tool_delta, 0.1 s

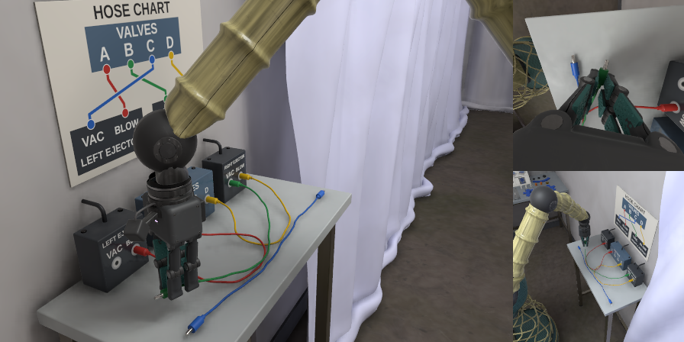R -132 425 585, -1 100 0, -66 0 75, 12. Camera 1384, -1 38 92, 100 2 0

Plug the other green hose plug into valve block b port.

R482514472501501516488
